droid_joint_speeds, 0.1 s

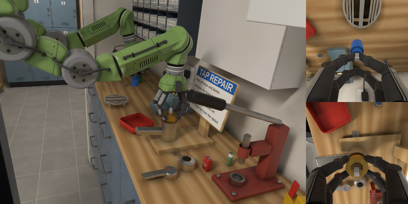R joints -11 22 28 61 123 145 126, 583 -96 119, 0 0 -100, 99 14 0, 33, tips 19 -25 147, 18 24 146, -18 25 147, -18 -25 147. L joints 12 -28 78 68 139 124 39, 508 277 167, 29 2 -96, -6 100 0, 4, tips 18 9 146, 18 -10 147, -18 -5 145, -18 5 145. Torso joints 847. Base. Camera 379 -820 477, 17 91 -39, 98 -16 6

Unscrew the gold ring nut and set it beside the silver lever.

[0.00, -0.01, 0.01, 0.01, -0.01, 0.01, 0.00, 1.00, 0.000, 0.123, -0.074, 0.000, -0.160, -0.125, 0.000, -0.161, -0.129, 0.000, 0.157, -0.129, 0.00, -0.01, 0.00, 0.01, 0.00, 0.00, 0.00, 1.00, 0.000, 0.000, 0.000, 0.000, 0.000, 0.000, 0.000, 0.000, 0.000, 0.000, 0.000, 0.000, 0.000, 0.000, 0.000, 0.00]
